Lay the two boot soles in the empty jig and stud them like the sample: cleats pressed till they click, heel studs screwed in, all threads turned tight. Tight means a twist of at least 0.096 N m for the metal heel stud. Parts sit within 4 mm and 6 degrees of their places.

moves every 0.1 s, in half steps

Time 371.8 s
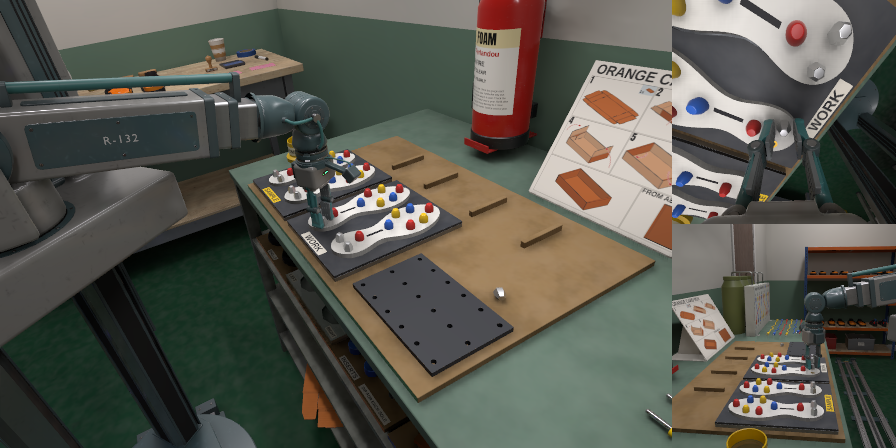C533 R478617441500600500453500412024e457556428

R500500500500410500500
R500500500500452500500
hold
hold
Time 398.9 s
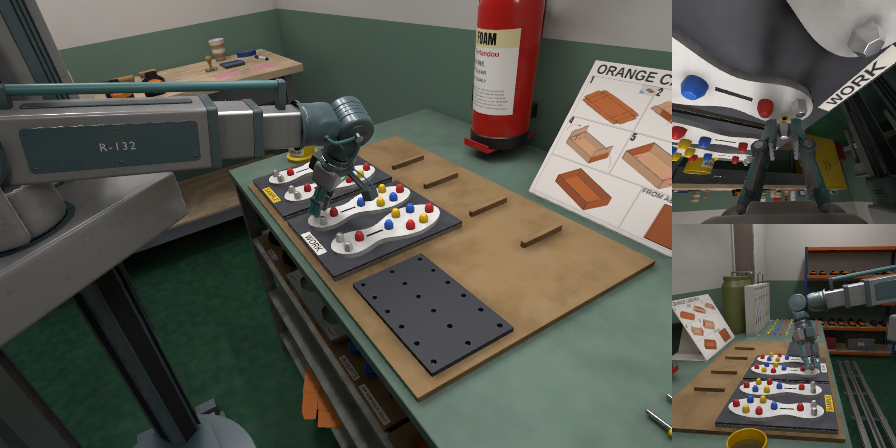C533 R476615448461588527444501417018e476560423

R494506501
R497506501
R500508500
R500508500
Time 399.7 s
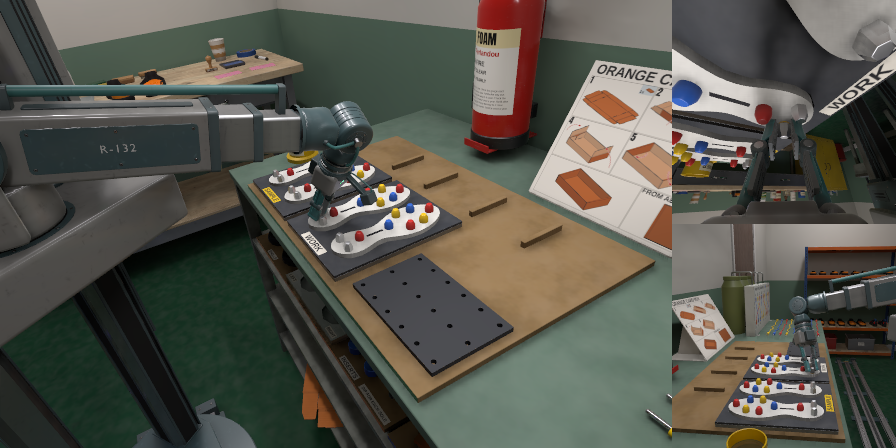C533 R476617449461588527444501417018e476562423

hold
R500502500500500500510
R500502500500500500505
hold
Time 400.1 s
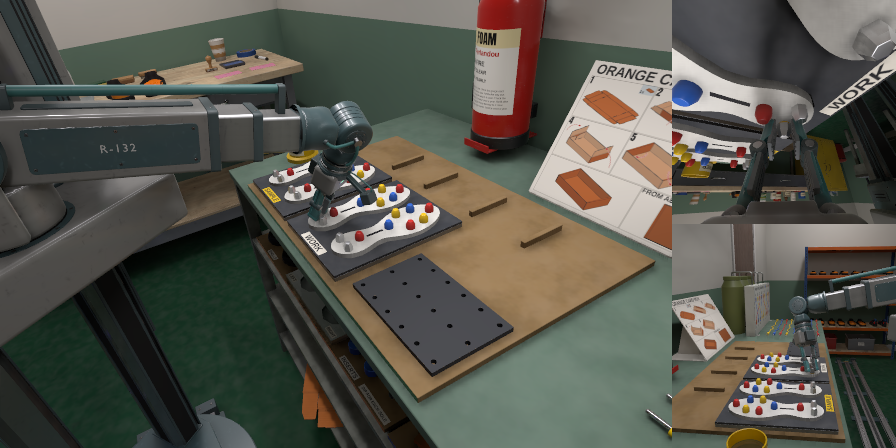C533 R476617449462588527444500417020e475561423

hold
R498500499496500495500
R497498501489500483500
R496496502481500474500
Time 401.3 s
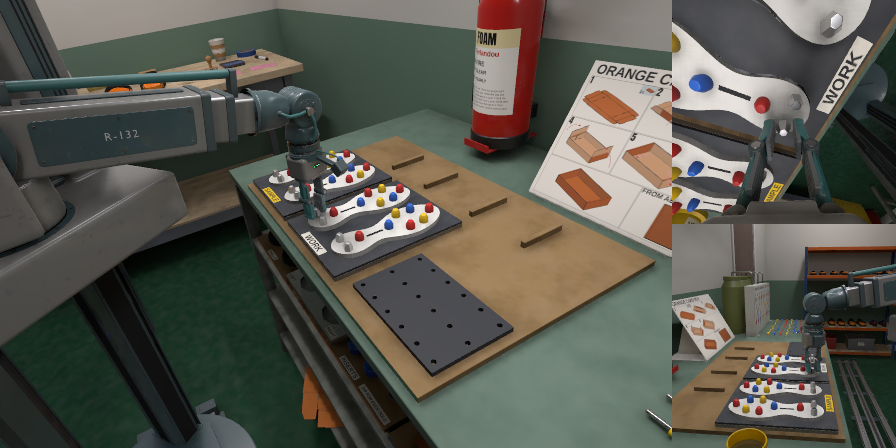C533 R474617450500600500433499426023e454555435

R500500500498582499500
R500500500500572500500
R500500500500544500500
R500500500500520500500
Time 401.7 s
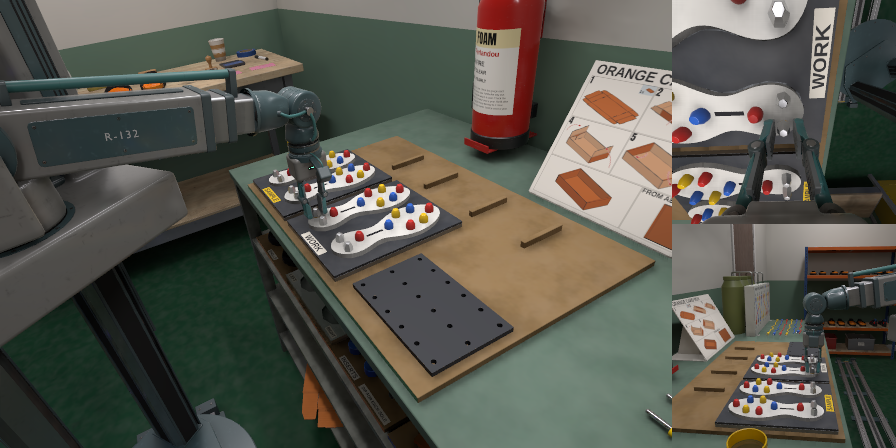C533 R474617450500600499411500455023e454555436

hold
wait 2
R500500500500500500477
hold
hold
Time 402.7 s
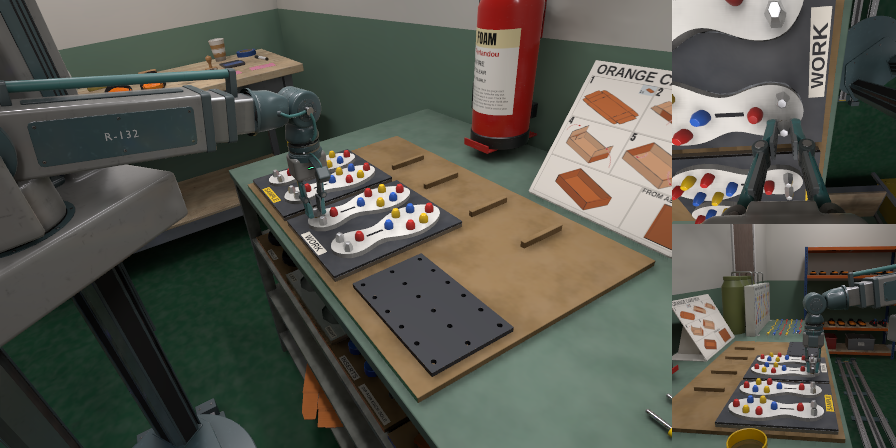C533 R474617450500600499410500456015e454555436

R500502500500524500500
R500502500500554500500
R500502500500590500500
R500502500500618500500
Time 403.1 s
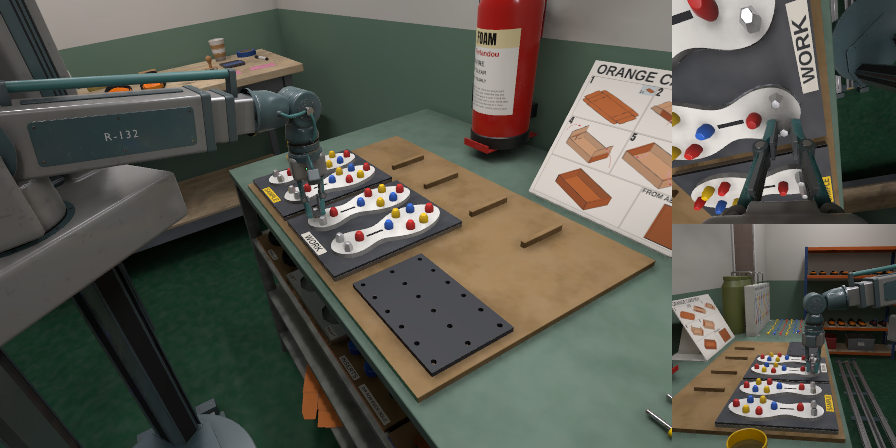C533 R474617450500600499403500475015e454555436

R500502500500634500500
R500502500500640500500
R500502500500640500500
R500502500498640499500
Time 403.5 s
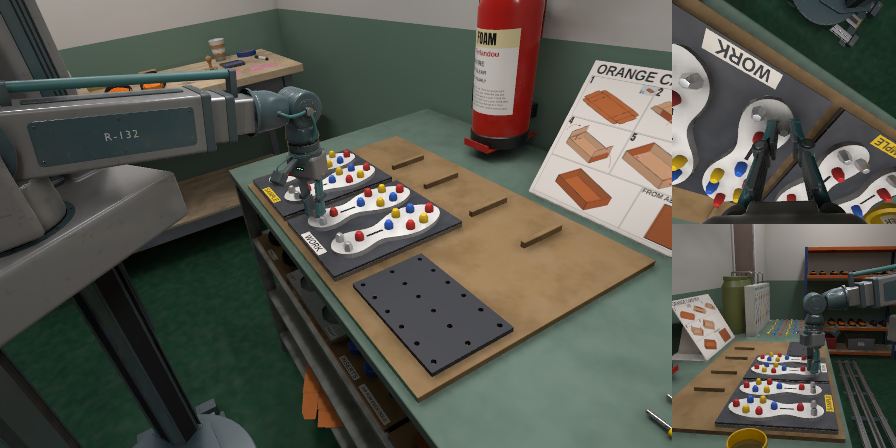C533 R474617450499600500413500550015e454555435

R500502500498640499500
R502502501498640499500
R502502501498640499500
R500502500498640499500
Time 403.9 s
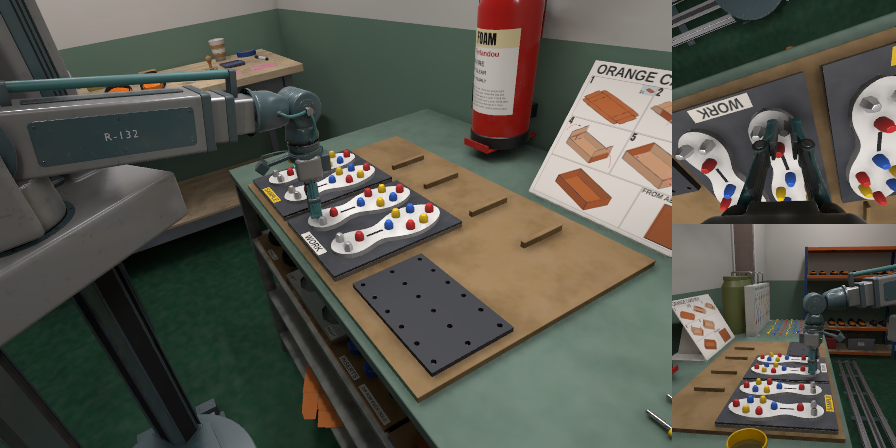C533 R474617450499600500488500599015e454555436

R500502500498640499500
R500502500498640499500
R501502498498640499500
R501502498500640500500
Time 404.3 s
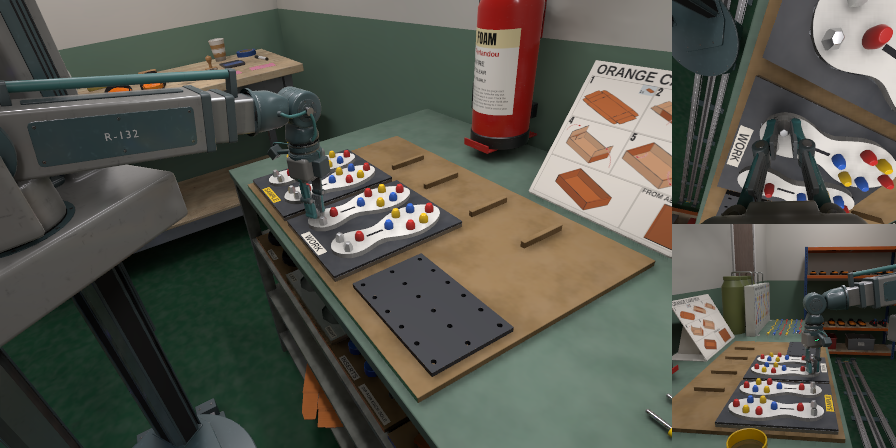C533 R474617450500600500565500576015e454555436

R501502498500640500500
R500502500498640499500
R500502500498640499500
R500502500498640499500
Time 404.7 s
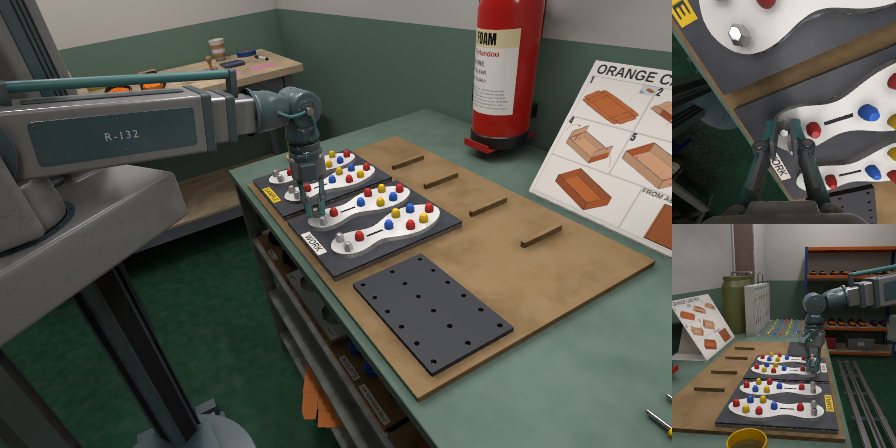C533 R474617450500600500600500503015e454555436

R500502500500640500500
R500502500500616500500
R498502499500572500500
hold
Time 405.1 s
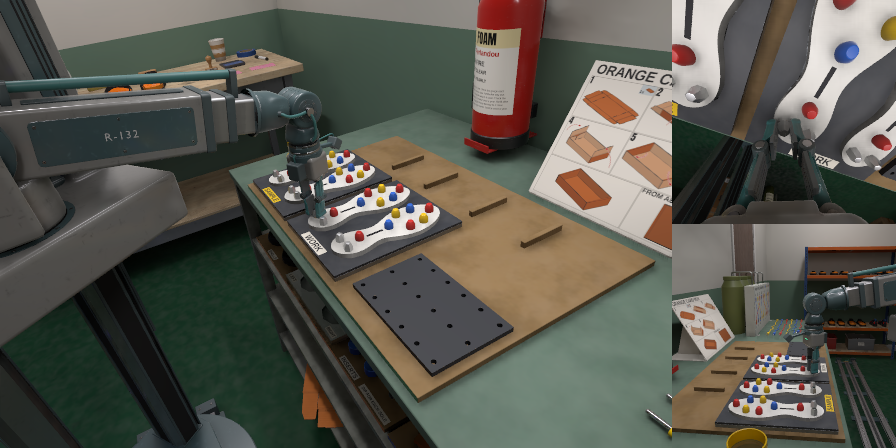C533 R474617450500600500579500438015e454555435

hold
hold
hold
R500502500500498500510
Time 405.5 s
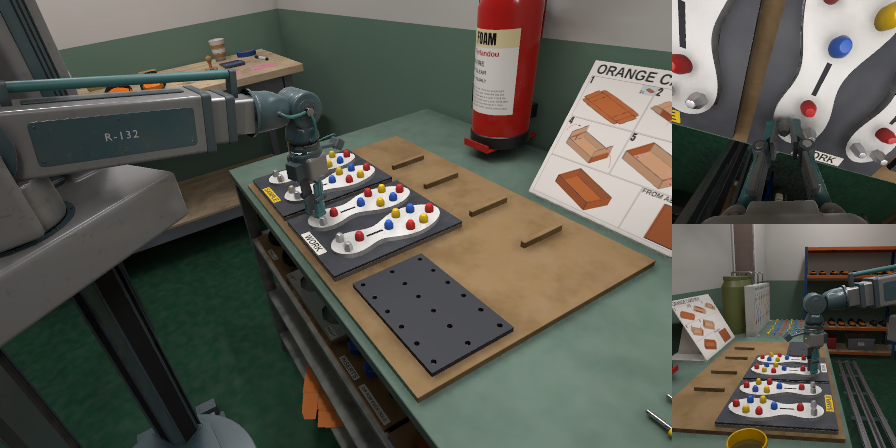C533 R474617450500600500576500435015e454555435

R500502500500498500508
hold
hold
R500498500500492500500
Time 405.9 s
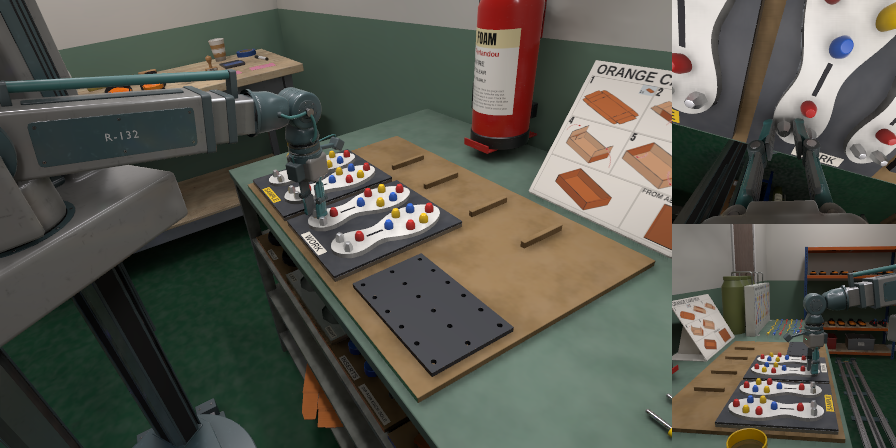C533 R474617450500600500577500436024e454556435

R500498500500456500500
R500500500500412500500
R500500500500382500500
R500500500500368500500
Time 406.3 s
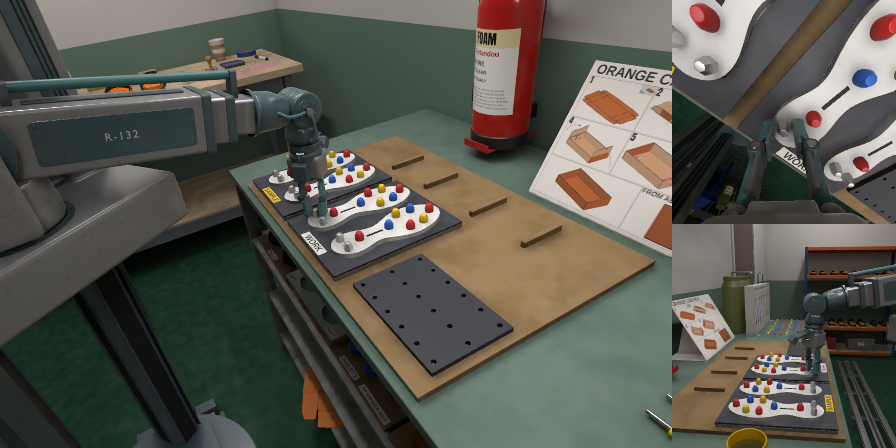C533 R474617450500600500598500480024e454556435

R500500500500366500500
R500500500500364500500
R500500500500364500500
R500500500500364500500
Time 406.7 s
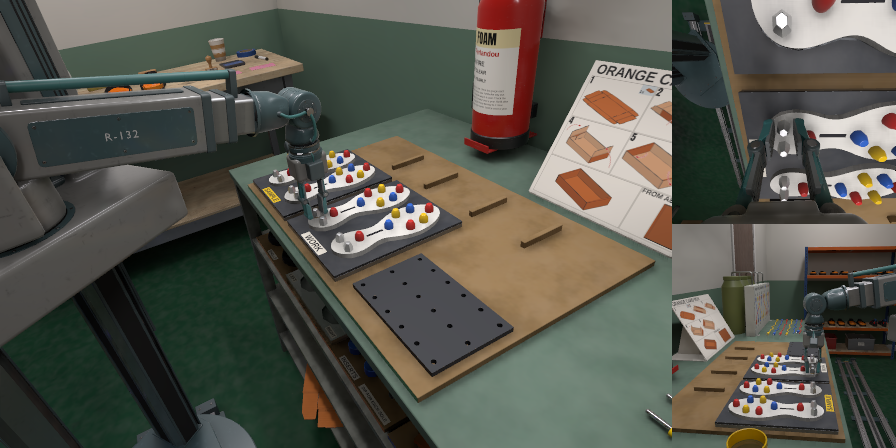C533 R474617450500600500582500557024e454555435

R500500500500364500500
R500500500500364500500
R500500500499364502500
R500500500499364502500
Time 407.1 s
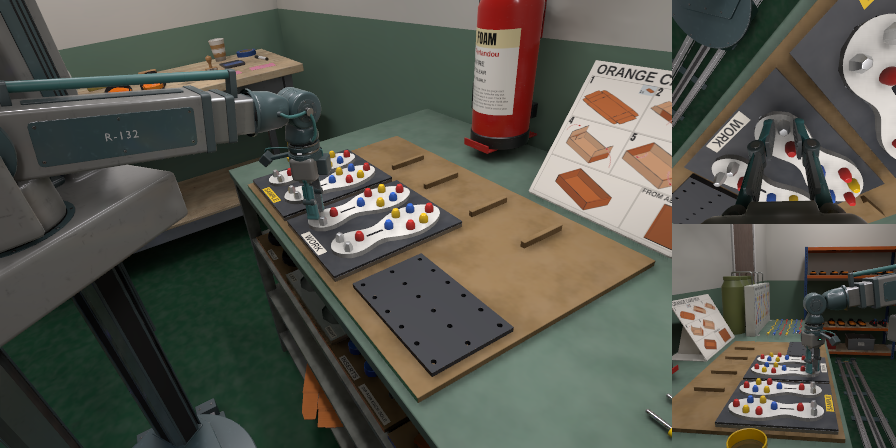C533 R474617450500600500516500599024e454555435

R499500502500364500500
R499500502502364501500
R500500500502364501500
R500500500500364500500
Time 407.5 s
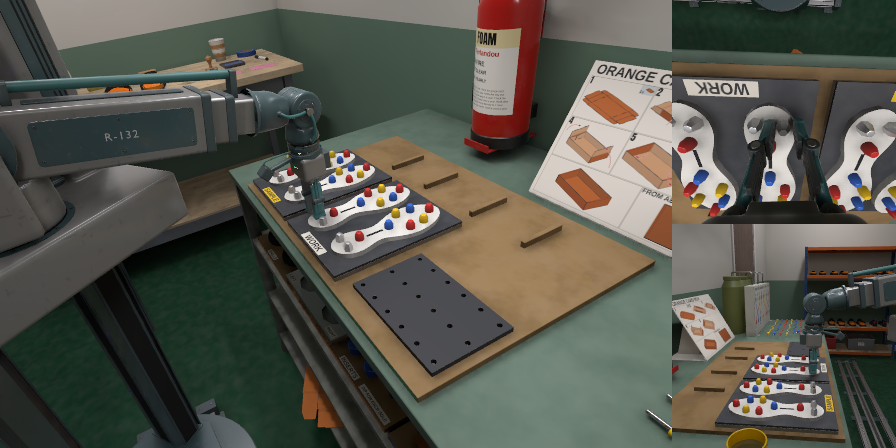C533 R474617450500600500439500580024e454555435

R500500500500364500500
R500500500500364500500
R500500500500364500500
R500500500500364500500
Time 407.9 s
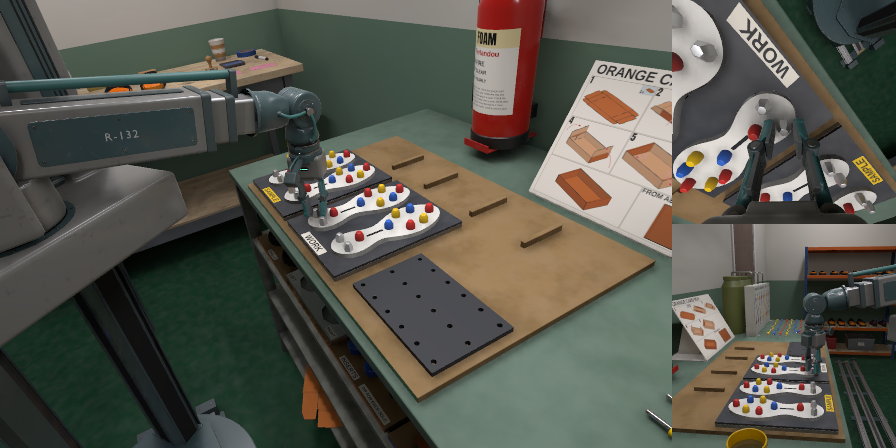C533 R474617450500600500401500511024e454555436

R500500500500364500500
R500500500500364500500
R500500500500366500500
R500500500500366500500
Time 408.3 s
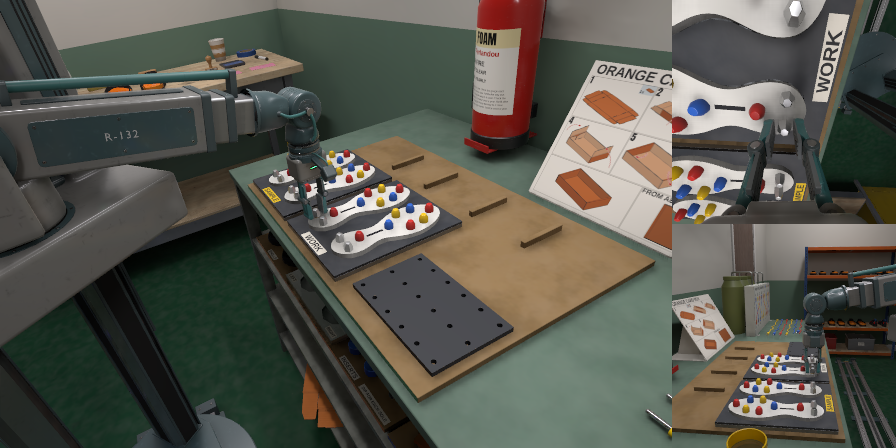C533 R474617450500600500423500436024e454555436

R500500500500364500500
R500500500500370500500
R500500500500408500500
R500500500500452500500
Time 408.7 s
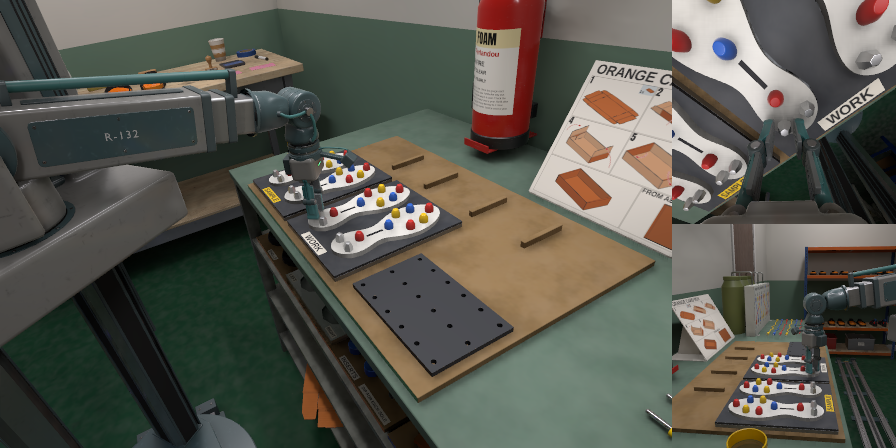C533 R474617450500600500479500402024e454555436

hold
hold
hold
R500500500500500500477
hold
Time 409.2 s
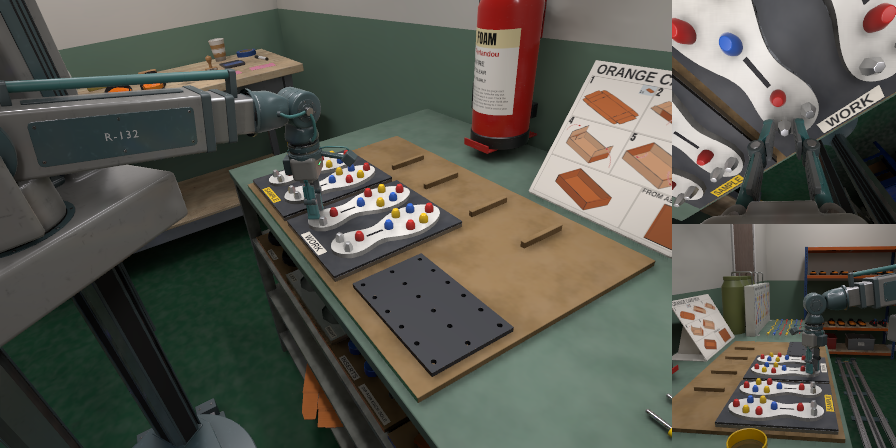C533 R474617450500600500483500401023e454555436

hold
hold
hold
hold
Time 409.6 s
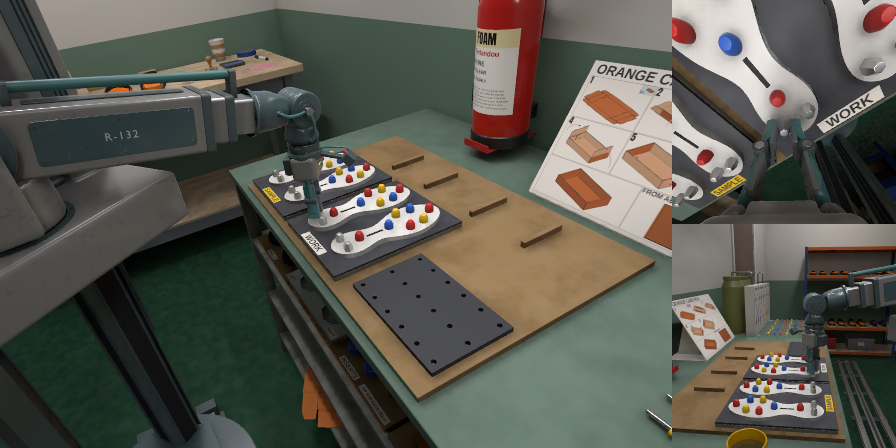C533 R474617450500600500483500401015e454555436

R500500500500504500500
R500502500500518500500
R500502500500538500500
R500502500500574500500
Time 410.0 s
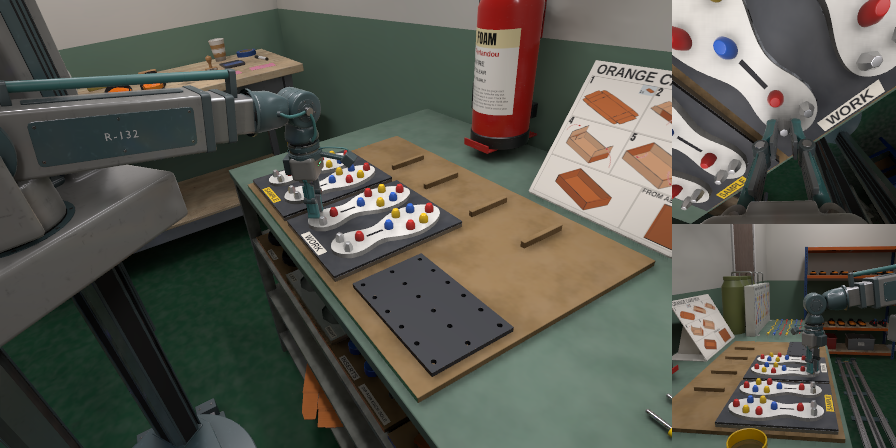C533 R474617450500600500474500403015e454555436

R500502500500606500500
R500502500500628500500
R500502500500638500500
R500502500500642500500
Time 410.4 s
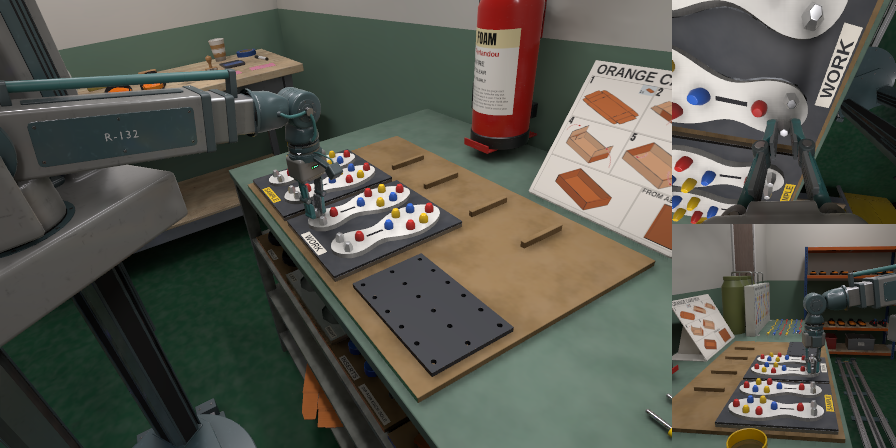C533 R474617450500600500419500441015e454555436

R500502500500642500500
R500502500500642500500
R500502500500640500500
R500502500500642500500
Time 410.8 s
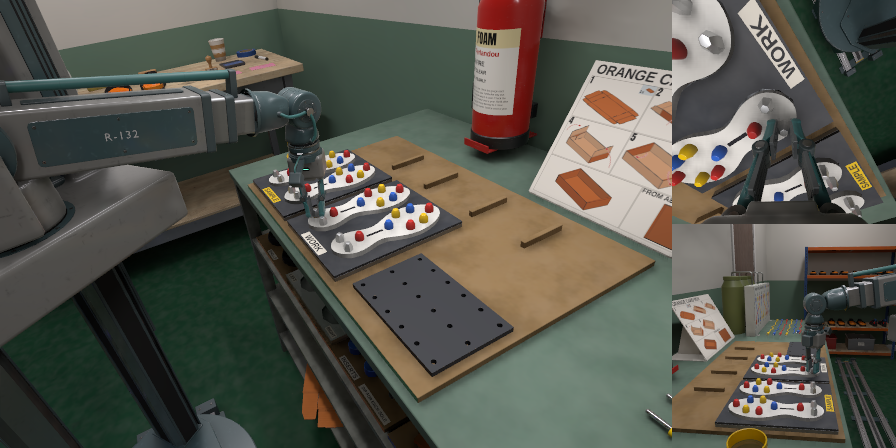C533 R474617450500600500402500521015e454556435

R500502500500642500500
R500502500498642499500
R500502500498640499500
R500502500498640499500
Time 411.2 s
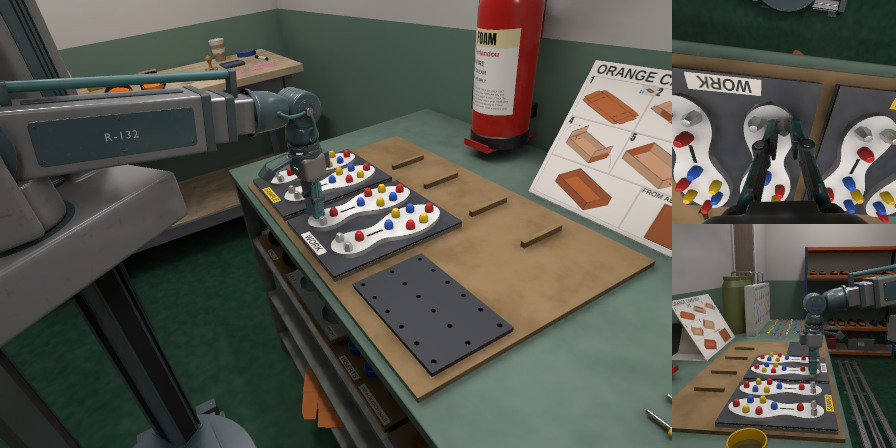C533 R474617450500600500450500587015e454556436

R500502500500642500500
R500502500500642500500
R500502500500642500500
R500502500498640499500
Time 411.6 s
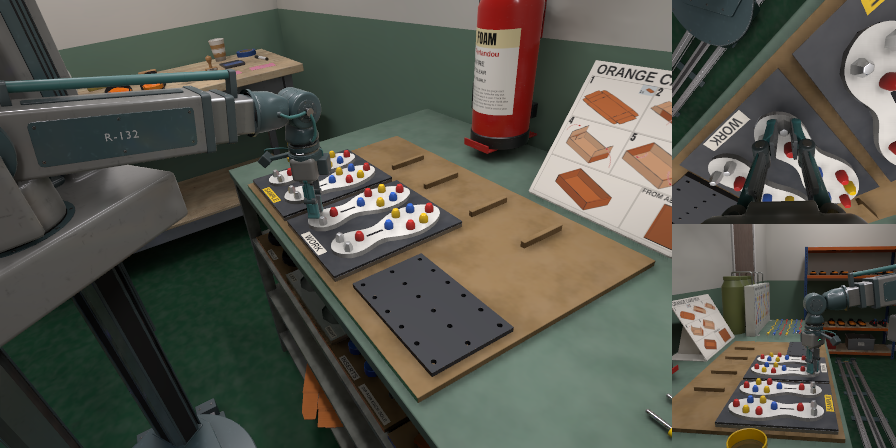C533 R474617450500600500531500595015e454556435

R500502500498640499500
R500502500500640500500
R500502500500642500500
R500502500500642500500
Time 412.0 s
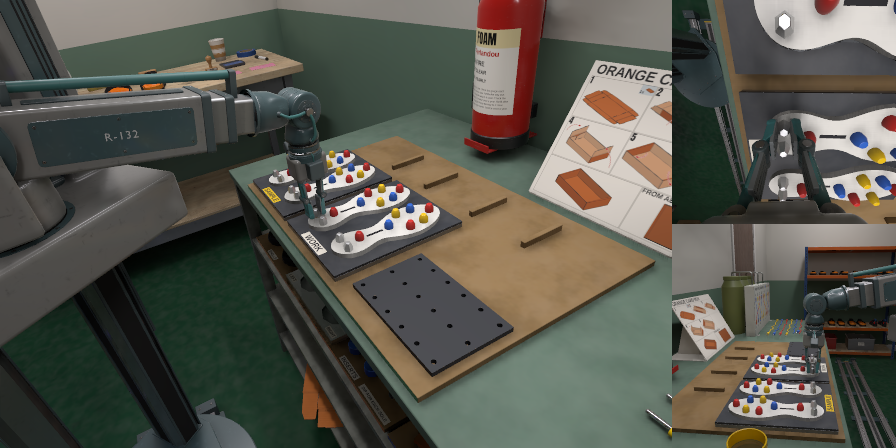C533 R474617450500600500591500541015e454556435

R500502500500642500500
R500500500500642500500
R500500500500634500500
R500500500500594500500
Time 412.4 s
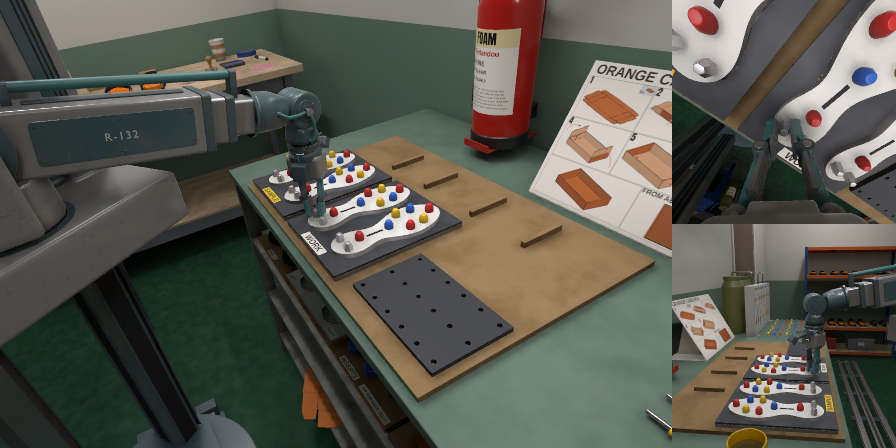C533 R474617450500600500595500469015e454556435

R500500500500550500500
hold
hold
hold
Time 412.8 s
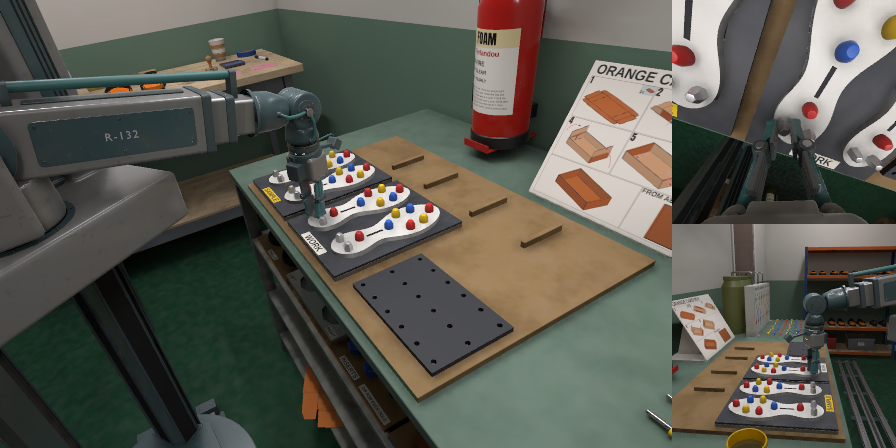C533 R474617450500600500581500441015e454556435

hold
R500500500500500500510
R500500500500500500508
hold
hold
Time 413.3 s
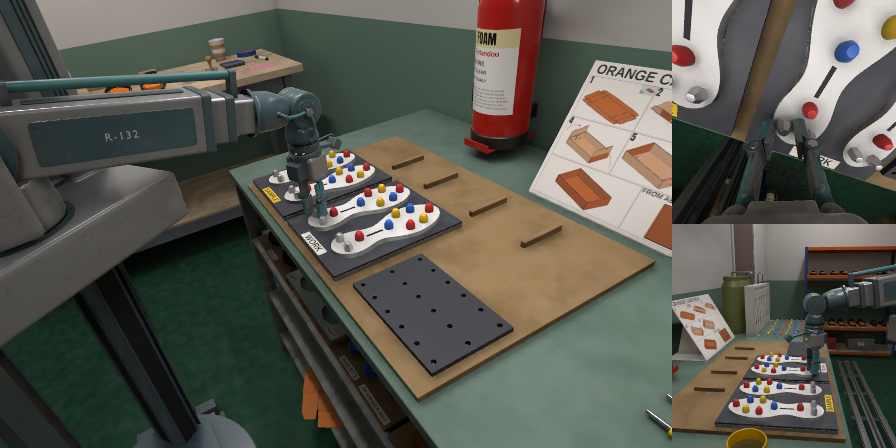C533 R474617450500600500581500441024e454556435

hold
hold
R500500500500476500500
R500500500500434500500
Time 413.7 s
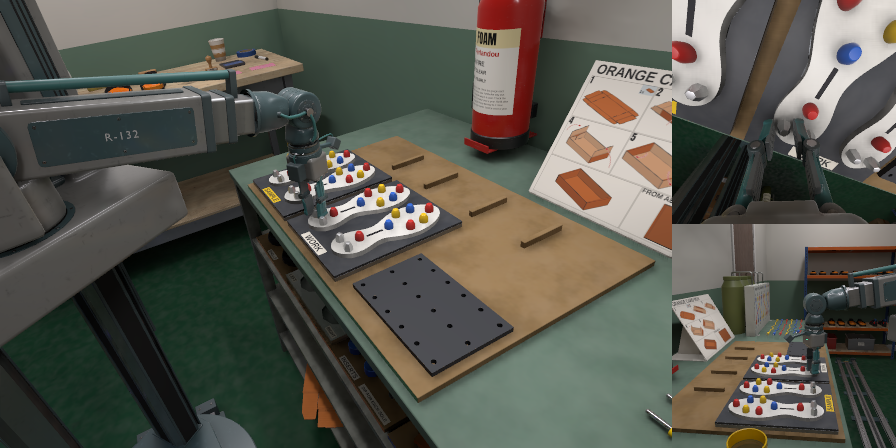C533 R474617450500600500585500447024e454556435

R500500500500394500500
R500500500500372500500
R500500500500366500500
R500500500500364500500
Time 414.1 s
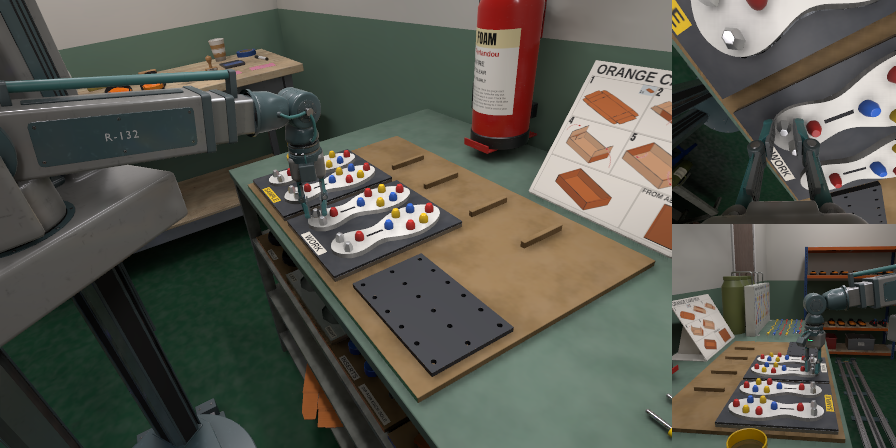C533 R474617450500600500600500507024e454556435

R500500500499364502500
R500500500499364502500
R500500500500364500500
R500500500500364500500
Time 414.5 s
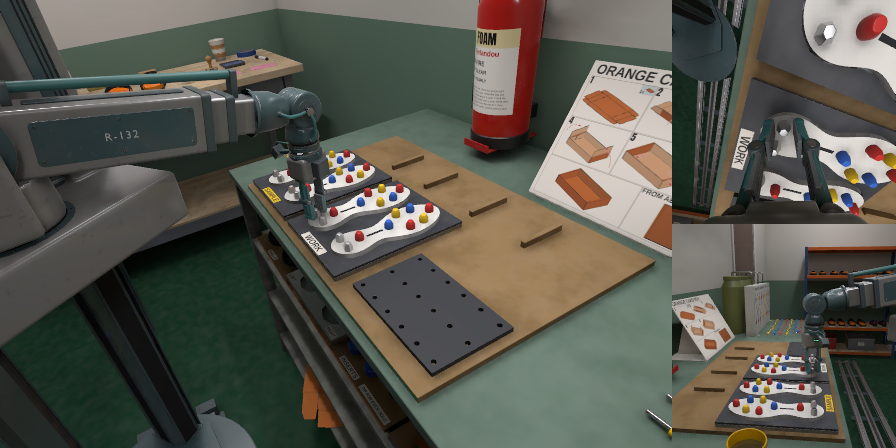C533 R474617450500600500556500583024e454556436

R500500500500364500500
R500502500500364500500
R500502500502364501500
R500500500501364503500
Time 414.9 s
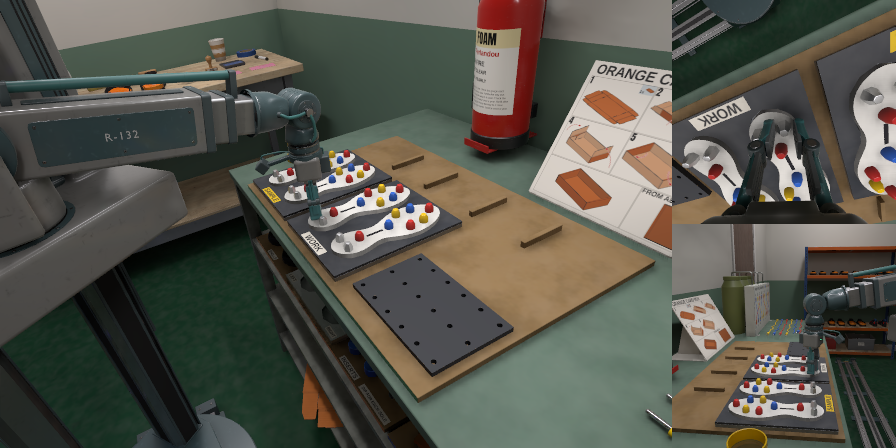C533 R474617450500600500478500598024e454556436

R500500500499364502500
R500500500500364500500
R500500500500364500500
R500500500500366500500
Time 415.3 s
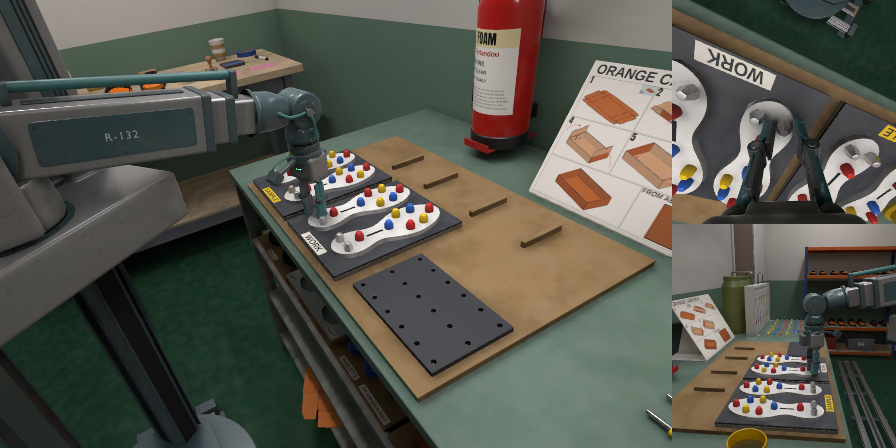C533 R474617450500600500420500560024e454556436

R500500500500366500500
R500500500500364500500
R500500500500364500500
R500500500500364500500
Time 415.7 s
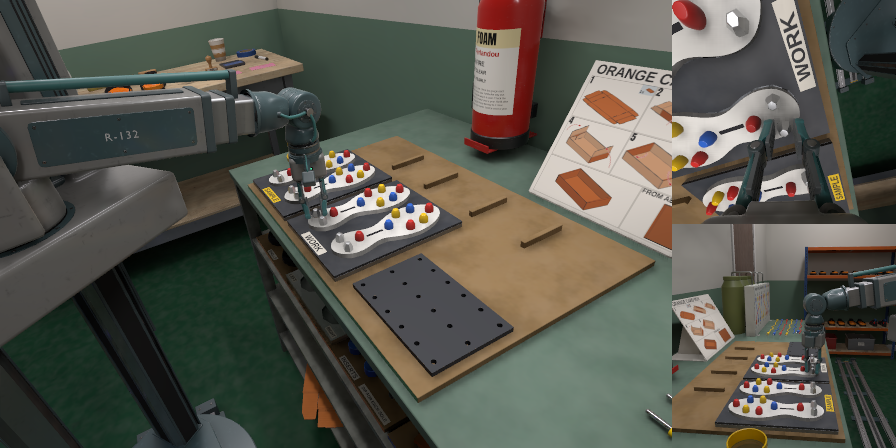C533 R474617450500600500403500475024e454556436

R500500500500364500500
R500500500502364501500
R500500500499364502500
R500500500499364502500
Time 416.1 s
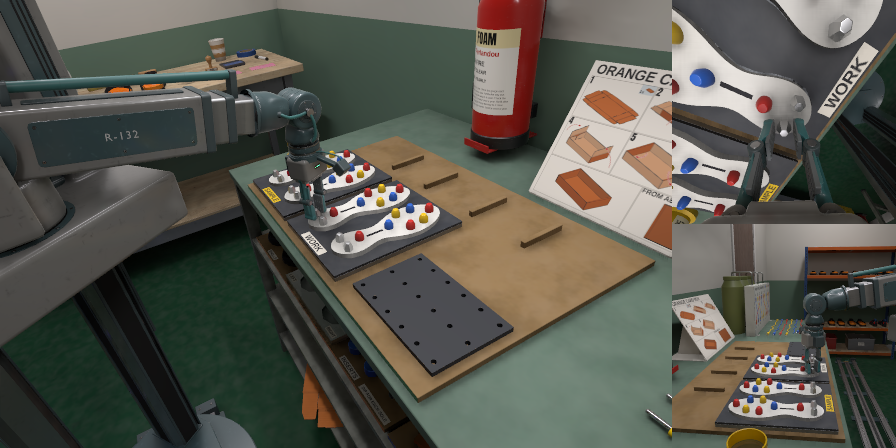C533 R474617450500600500451499413024e454556436

R500500500500388500500
R500500500500432500500
R500500500500470500500
hold
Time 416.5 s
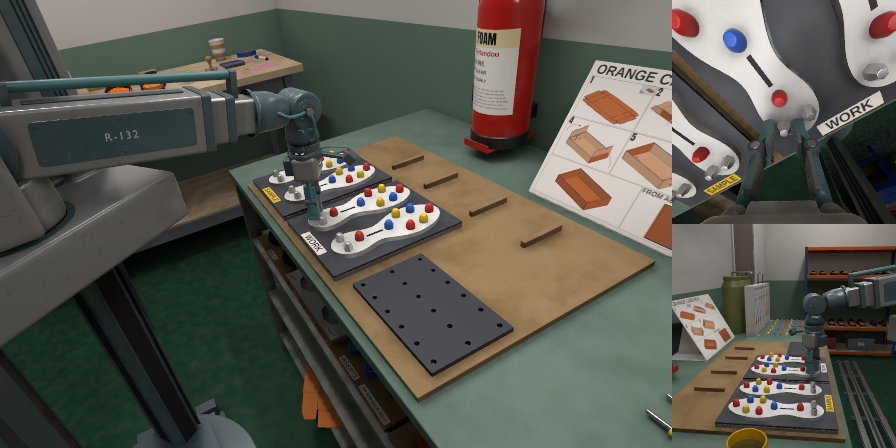C533 R474617450500600499489499401024e454556436

hold
hold
R500500500500500500477
hold
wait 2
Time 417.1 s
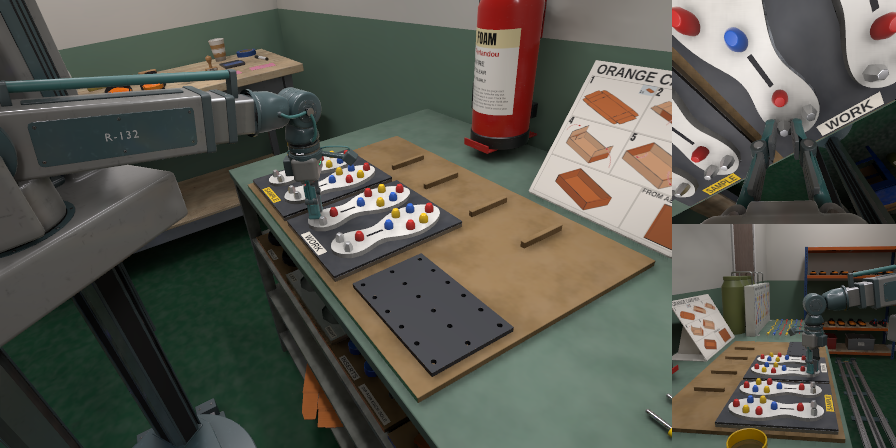C533 R474617450500600499490499401018e454556436

hold
hold
hold
hold
R500500500500510500500
